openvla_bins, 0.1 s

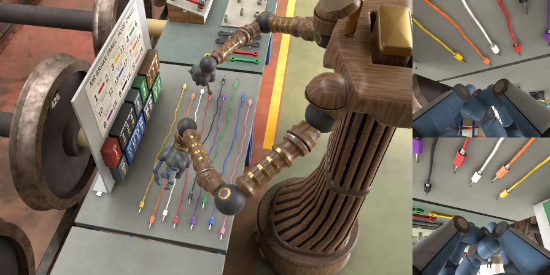R -30 -315 2313, -14 11 98, -86 -50 -7, 0, tips 0 27 137, -28 2 102, 0 28 179, -28 0 179. L -175 201 1886, -34 86 37, 93 25 26, 0, tips 0 -27 135, -29 -3 103, 0 -27 179, -27 0 179. Base. Camera 1705, -4 -64 -77

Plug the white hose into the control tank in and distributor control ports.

128 131 133 128 137 139 0 128 128 128 128 128 128 128 128 128 128 128 128 128 135 130 128 119 117 0 128 128 128 128 128 128 128 128 128 128 128 128 128 128 128
